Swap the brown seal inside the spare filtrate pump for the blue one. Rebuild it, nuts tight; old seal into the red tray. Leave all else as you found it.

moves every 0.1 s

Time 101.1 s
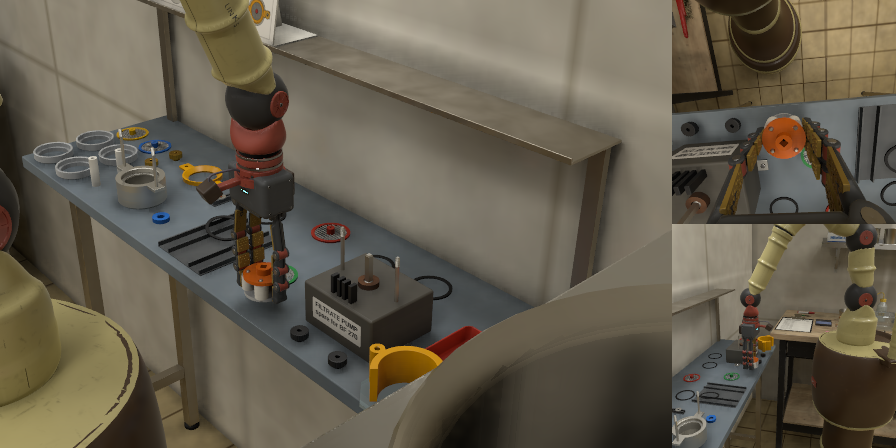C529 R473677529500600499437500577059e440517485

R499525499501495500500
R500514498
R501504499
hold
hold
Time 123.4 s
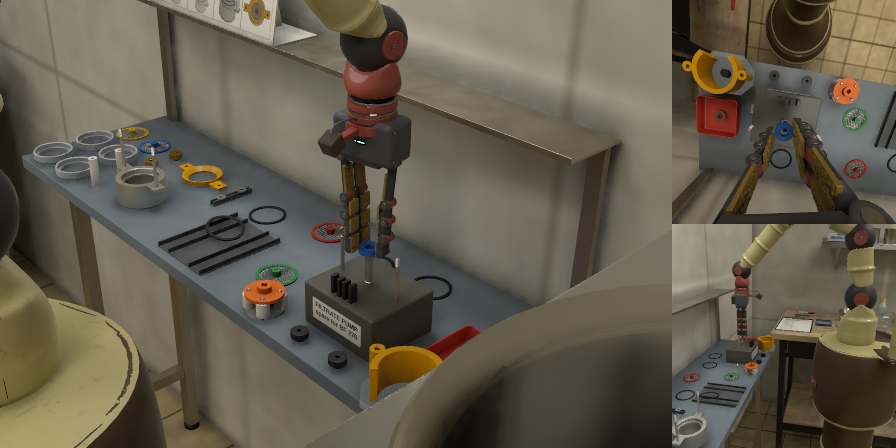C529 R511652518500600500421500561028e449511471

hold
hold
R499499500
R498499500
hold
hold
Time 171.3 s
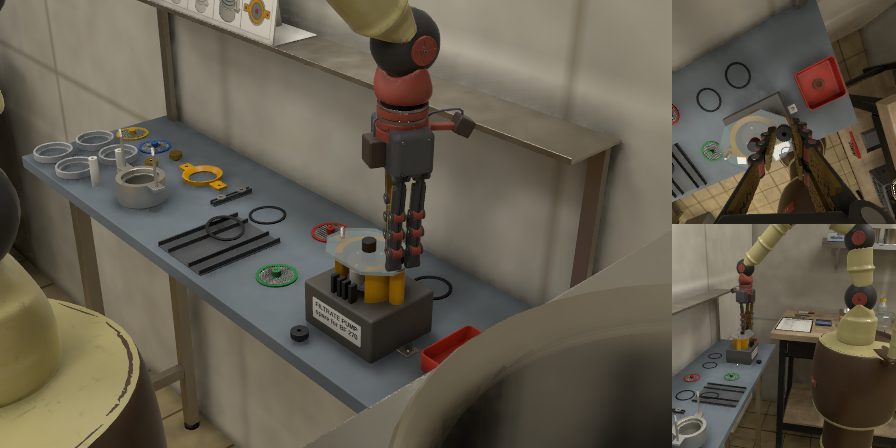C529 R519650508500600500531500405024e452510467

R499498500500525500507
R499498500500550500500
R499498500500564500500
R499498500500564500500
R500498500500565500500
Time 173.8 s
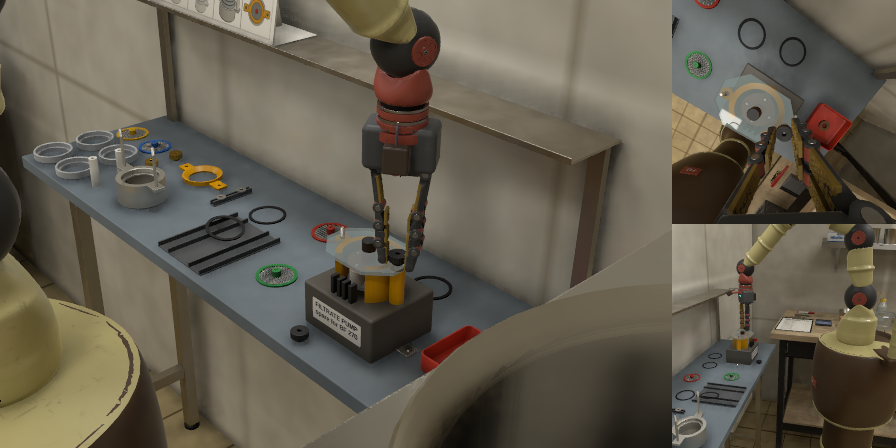C529 R519650508500600500594500466024e452510467

R499497500500560500500
R499497500500540500500
hold
hold
R499497500500500499500
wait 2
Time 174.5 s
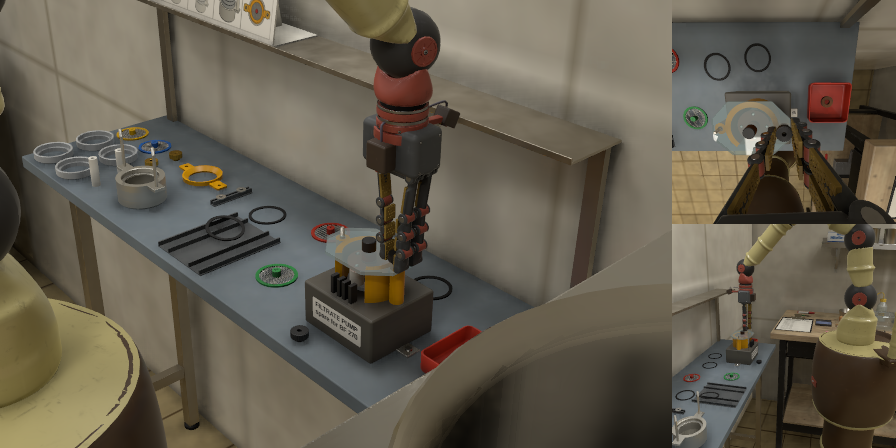C529 R519650508500600500569500427024e452511467

hold
R499498500500500500500
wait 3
R499498500500500500510
R499498500500500500508
hold
hold
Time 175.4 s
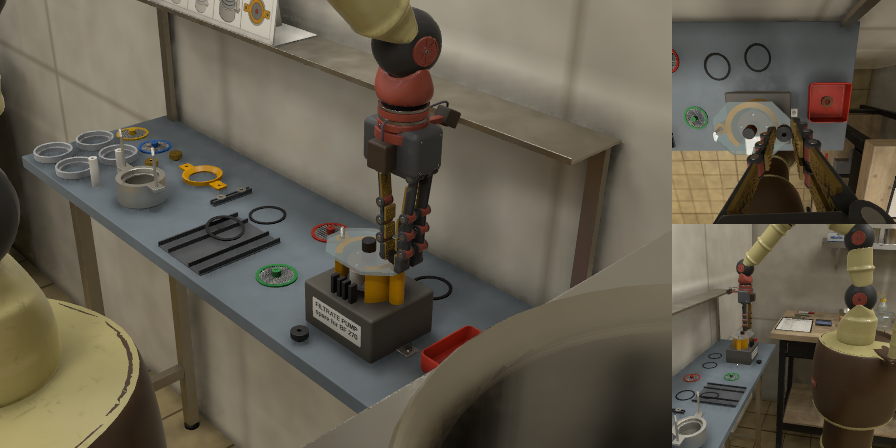C529 R520650508500600500569500427028e453511467

hold
R497499498
R497498498500490499500
R498498499500467499500
R499497500500447500500
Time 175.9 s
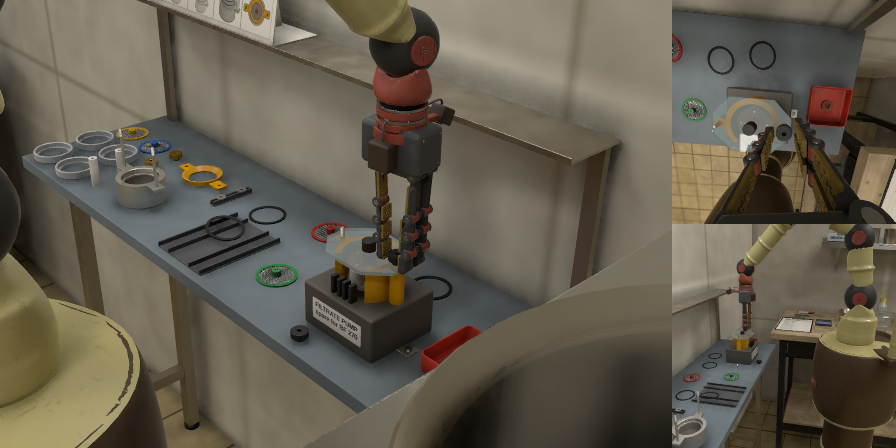C529 R519650508500600500581500441032e452510467

R499498500500437500500
R499498499500435500500
R498499498500435500500
R499498499500435500500
R499498499500435500500
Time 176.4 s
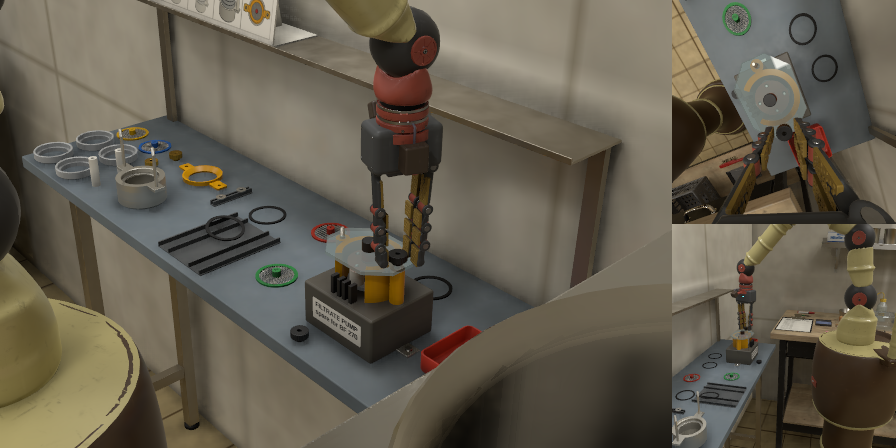C529 R519650507500600500589500546032e452510467

R499498500500435500500
R499499500500436500500
R499499500500436500500
R499498499500435500500
R499498499500435500500
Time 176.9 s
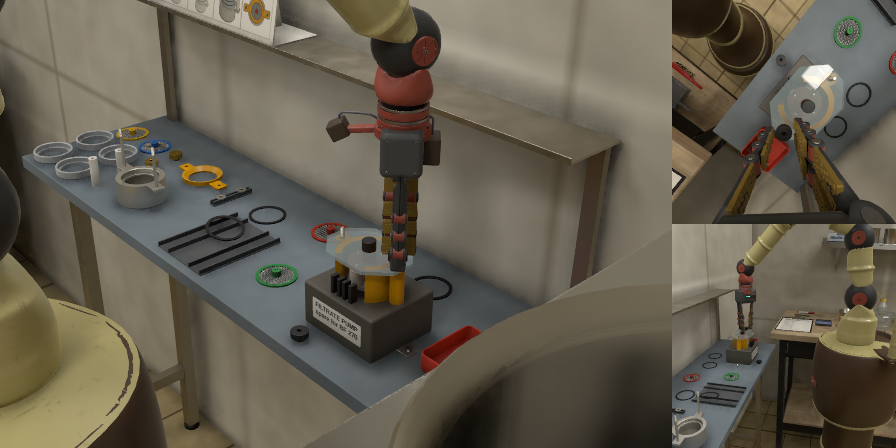C529 R520650508500600500509500600032e452510467

R499498499500435500500
R499498500500435500500
R499498500500435499500
R498498500500436499500
R498499500500436500500
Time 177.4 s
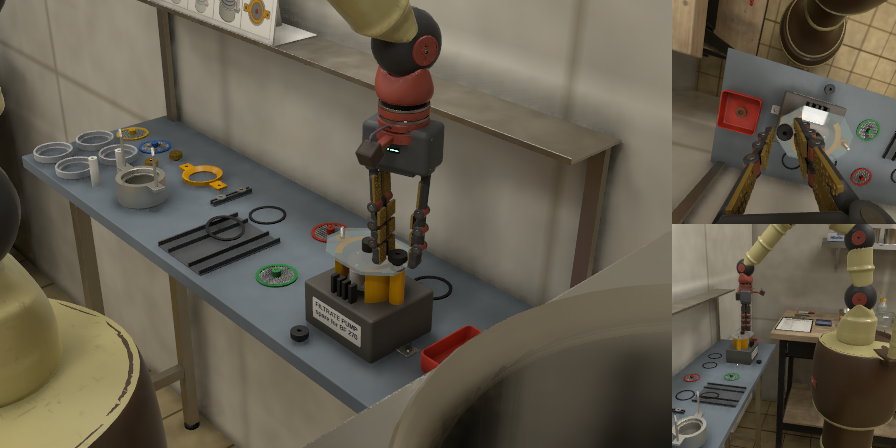C529 R520650508500600500409500541032e452510467

R498498500500435500500
R499499500500435500500
R498498500500435499500
R498498500500435499500
R498498499500435500500
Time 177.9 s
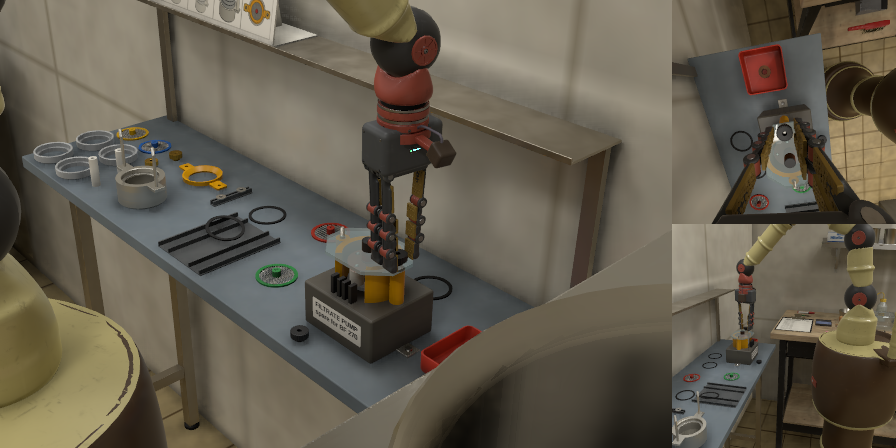C529 R520650508500600500417500444032e452510467

R498498499500436500500
R499499499500436500500
R498498500500435499500
R498498500500444500500
R498498500500467500500
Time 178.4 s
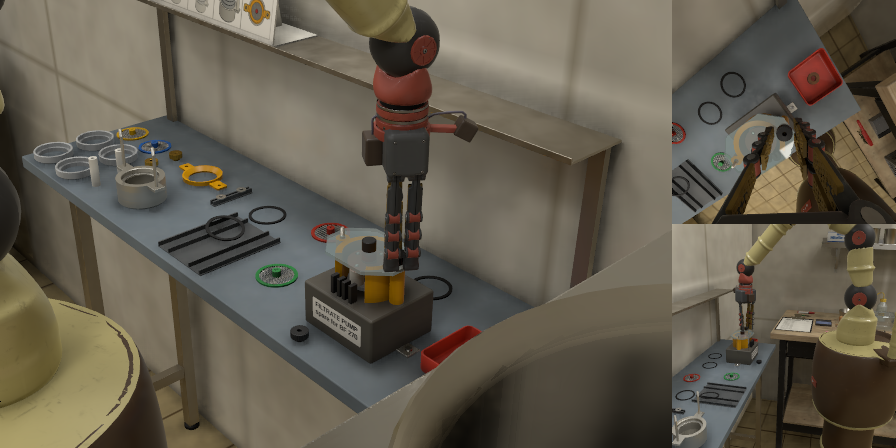C529 R519650508500600500522500402032e452510467

hold
hold
hold
R499498499500501500489
hold
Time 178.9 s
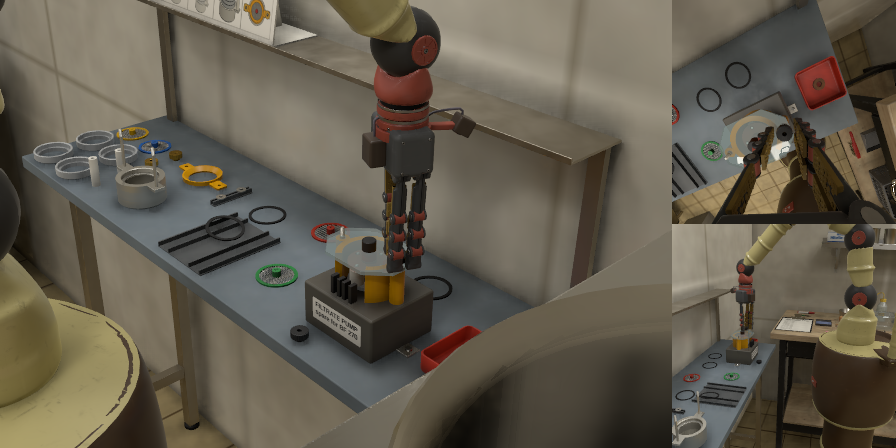C529 R519650508500600500531500405032e452510467

hold
hold
hold
hold
hold
hold
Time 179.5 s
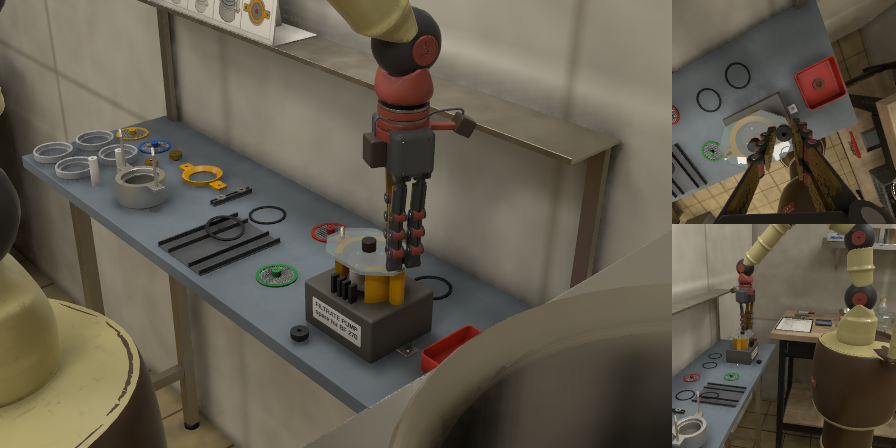C529 R520650508500600500531500405024e452510467

R498498500500509499500
R498498500500532499500
R498498500500553500500
R499498500500563500500
R499498500500565500500
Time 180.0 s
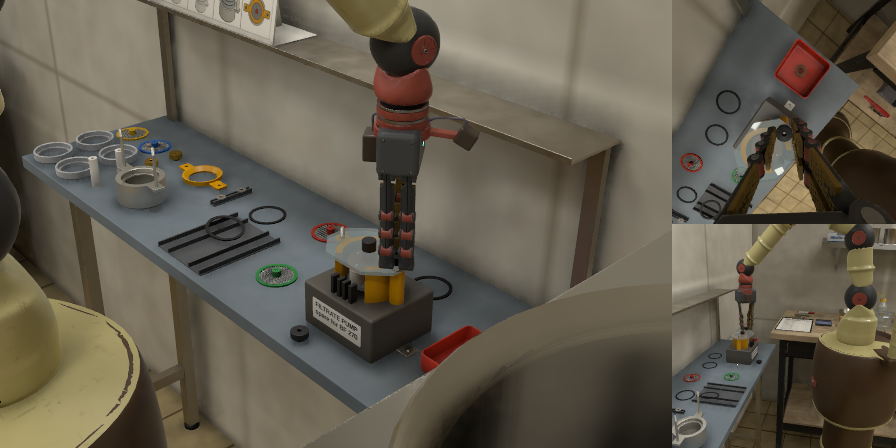C529 R520650508500600500471500404024e452510467

R499498500501565500500
R499498500501565500500
R499498500501565500500
R499498500500565500500
R499498500500565500500
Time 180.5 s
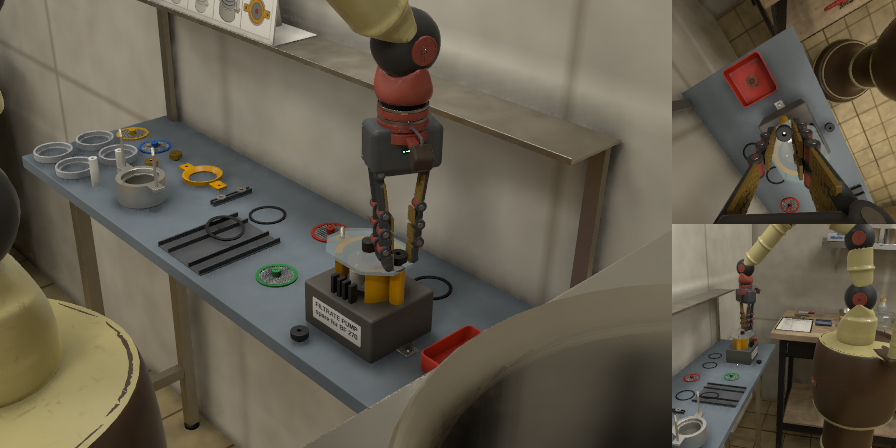C529 R520650508500600500401500485024e452511467

R499498500500565500500
R499498500501564500500
R499498500501564499500
R499499500500565499500
R499499499500565500500
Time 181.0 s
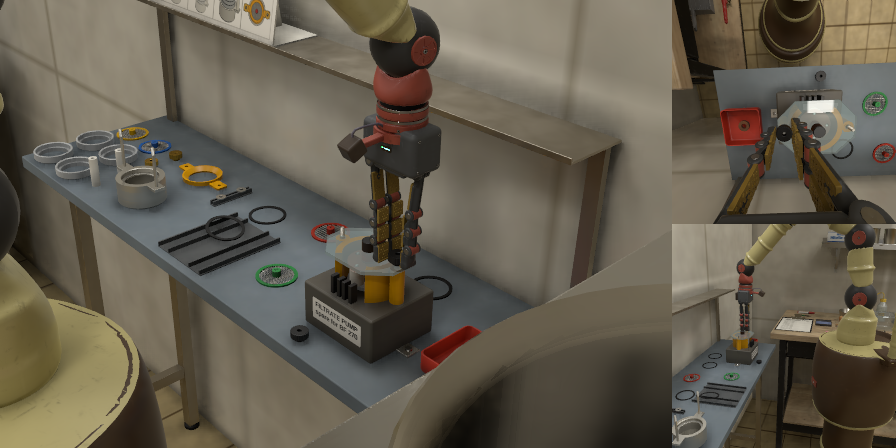C529 R519650508500600500443500582024e452511467

R499499499501565500500
R499499499501565500500
R499499499500565499500
R499499499500565500500
R499499499500565500500
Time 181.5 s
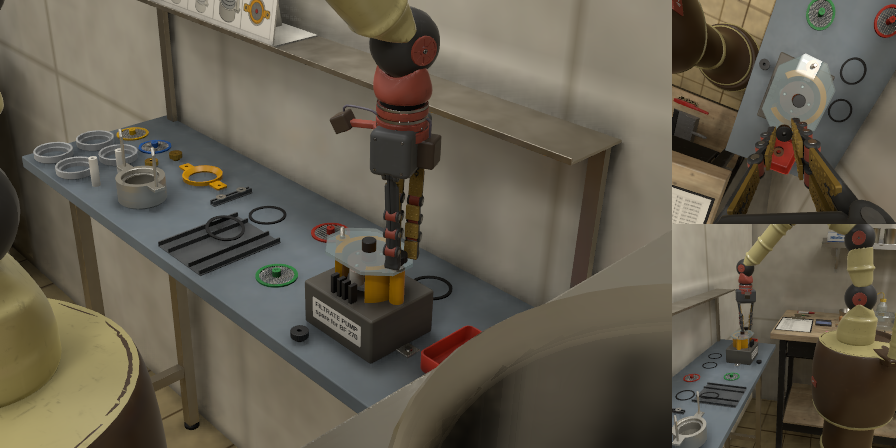C529 R519650508500600500550500587024e452511467

R499499499500565500500
R499499499500565499500
R499499499500565499500
R499499499500565500500
R499499499500564500500
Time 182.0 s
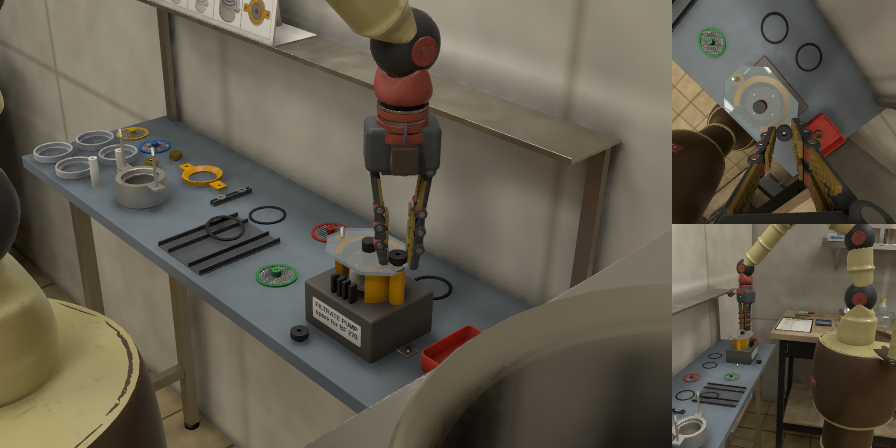C529 R519650508500600500600500492024e452511467

R498499499500564500500
R498499499500555500500
R498499499500533500500
hold
hold
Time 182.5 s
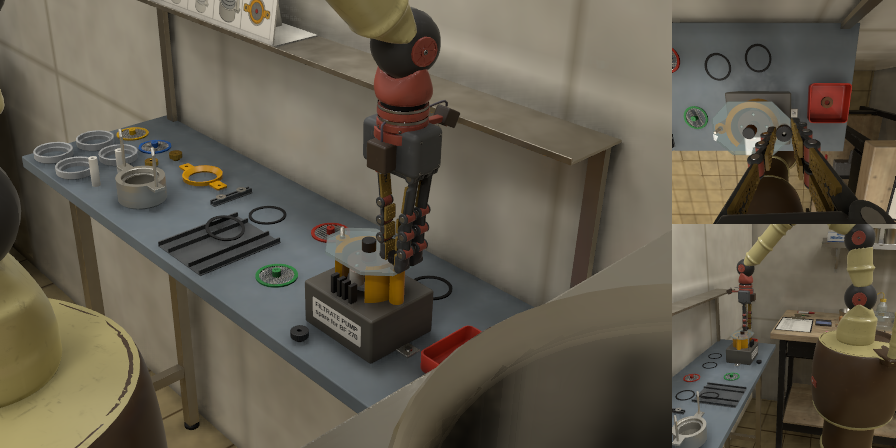C529 R520650508500600500569500428024e452510467

R498499499500500500500
hold
R498499499500500500510
R498499499500500500508
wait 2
R499498500
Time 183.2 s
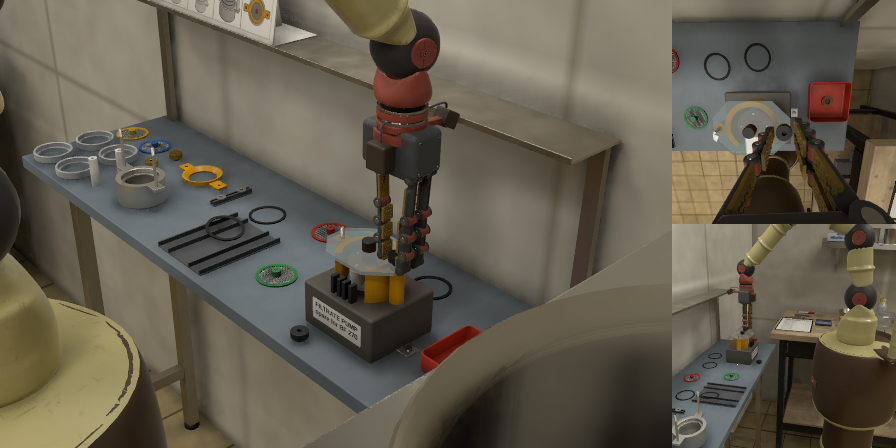C529 R519650507500600500568500427033e452511467

hold
R499498500500498500500
R498498499500479500500
R499498499500456499500
R499498499500440499500
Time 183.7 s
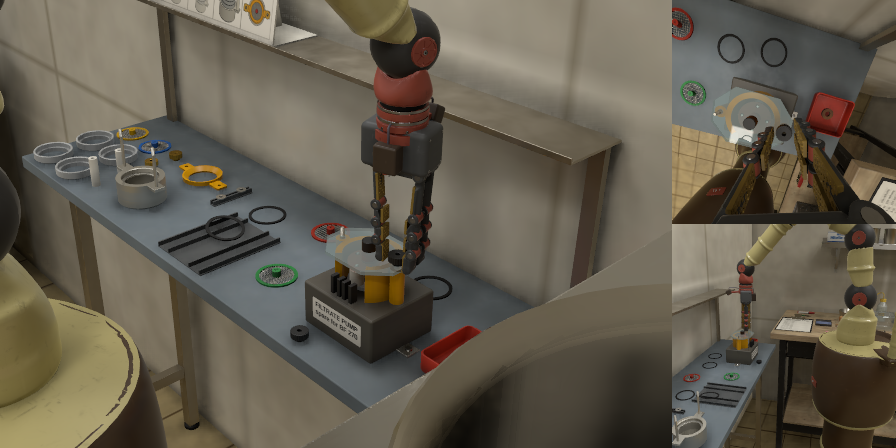C529 R520650508500600500591500459032e452510467

R499498500500436500500
R499498500500435500500
R499498500500435500500
R498499499500435500500
R499498499500435500500
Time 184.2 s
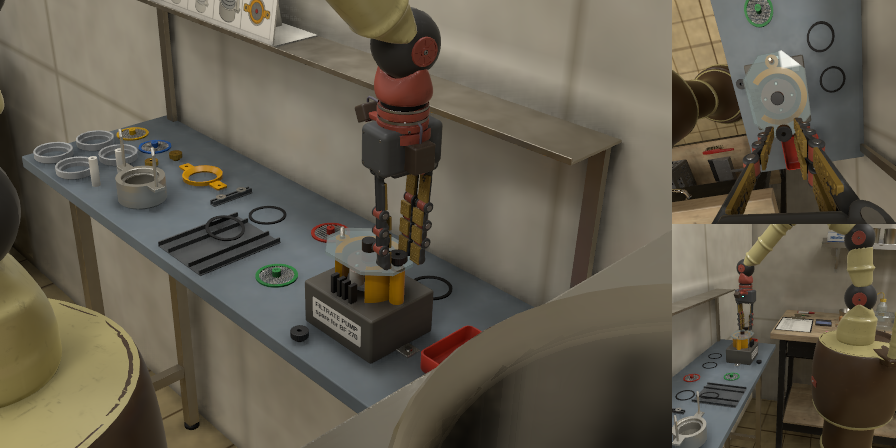C529 R519650508500600500577500564032e452511467

R499498499500435500500
R499498499500436499500
R499499499500436499500
R499499500500435500500
R499498500500435500500
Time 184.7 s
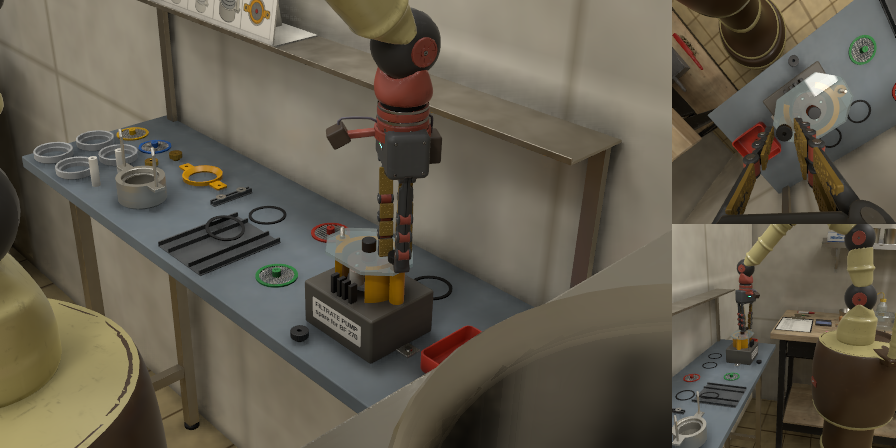C529 R520650508500600500475500597032e452511467

R499498500500435500500
R499498500500436500500
R499498500500436500500
R498498500500435499500
R498498500500435499500
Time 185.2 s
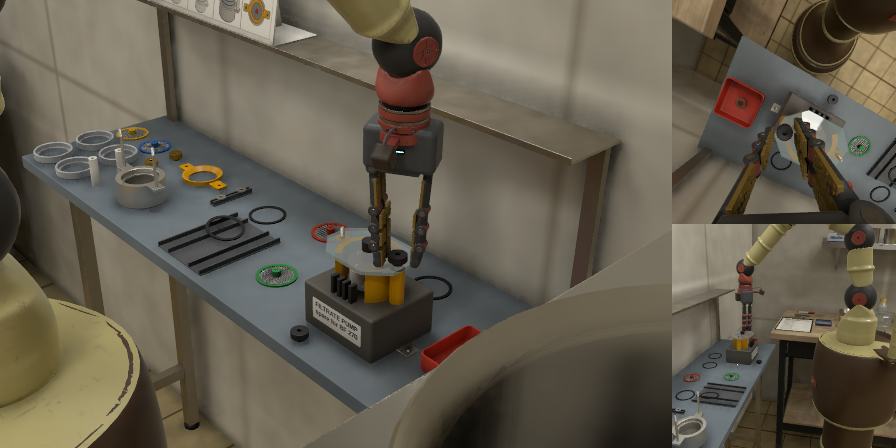C529 R520650508500600500402500520032e452511467

R498498500500435499500
R499499500500436500500
R499499499500435500500
R498499499500435500500
R498498499500435499500
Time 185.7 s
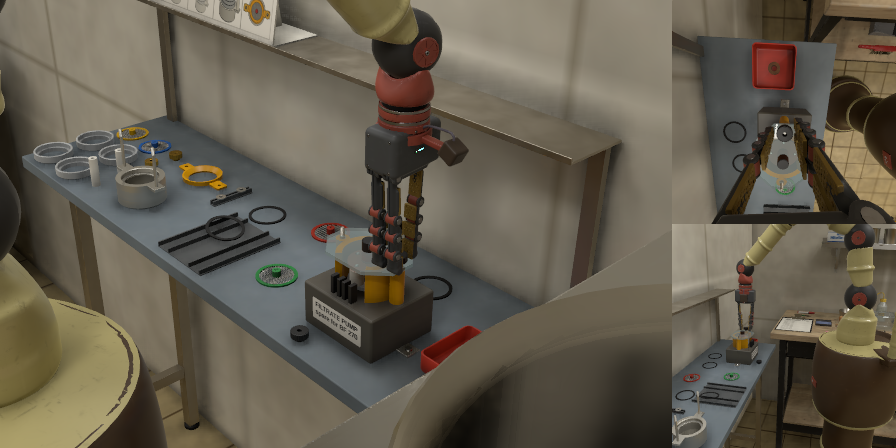C529 R520650508500600500440500420032e452511467

R498498500500436499500
R498498500500436500500
R498498500500437500500
R499498499500455500500
R499498499500479500500
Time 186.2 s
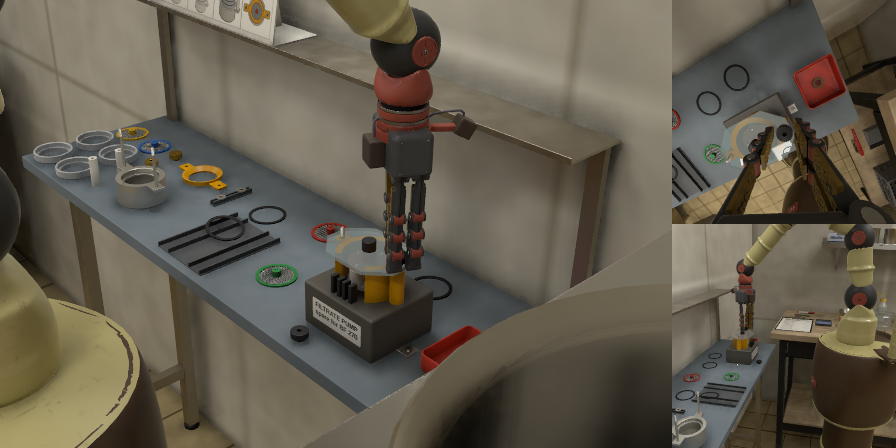C529 R520650508500600500530500404032e452511467

hold
hold
R498498500500501499489
hold
hold
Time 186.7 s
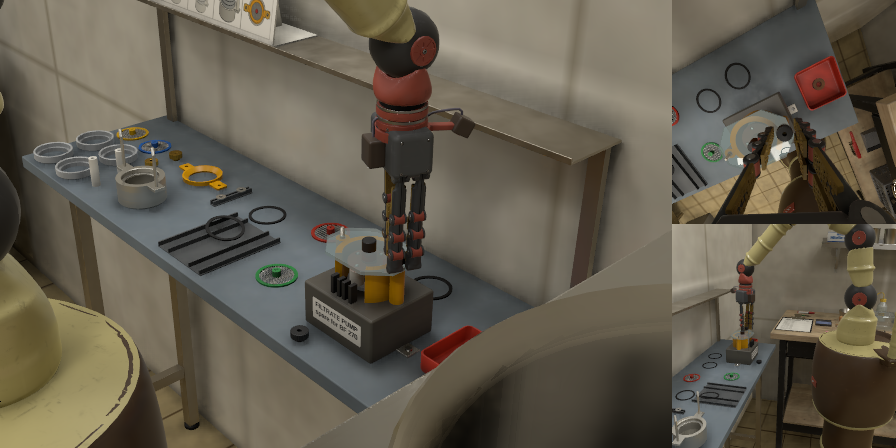C529 R519650508500600500530500405032e452511467

hold
hold
hold
R499499500500501500500
R499499500500520500496
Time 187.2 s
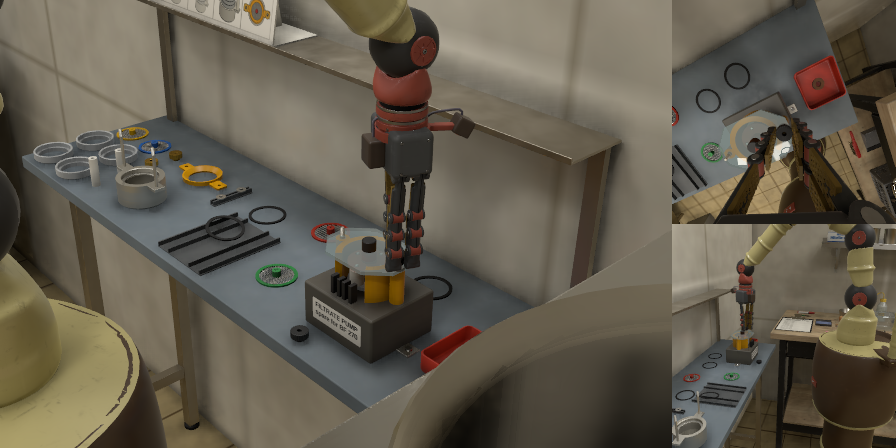C529 R519650508500600500528500404024e452511467

R499499500501544500500
R499499500501560500500
R499499500501564500500
R499499500501565500500
R499499500500565500500
